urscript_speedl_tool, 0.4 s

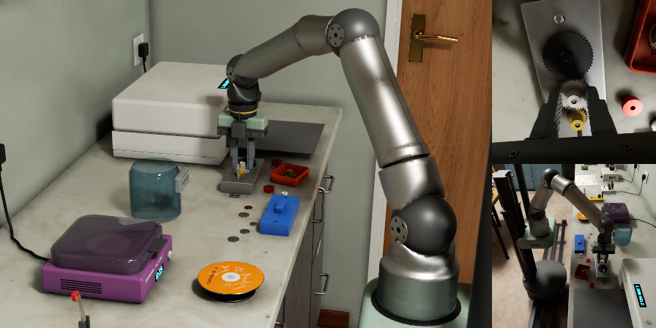R -2 701 1802, 0 100 0, 97 0 -25, 26. Camera 752, 0 36 93, 100 -1 0

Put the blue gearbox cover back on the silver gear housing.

speedl(in_tool([-0.029, 0.022, -0.091, 0.00, 0.00, -0.02]), a=5)
rq_move(186)
